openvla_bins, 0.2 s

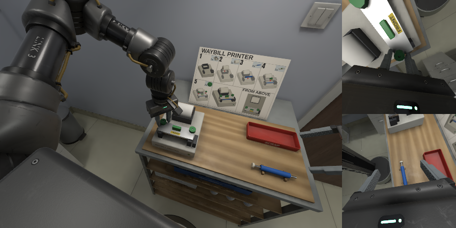R 413 110 441, -67 29 68, 33 -71 63, 110. L -32 30 620, 0 66 75, -89 34 -29, 34. Base. Camera 606, 0 -66 -75

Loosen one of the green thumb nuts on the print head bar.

128 128 128 128 128 128 255 128 128 128 128 128 128 36 128 128 128
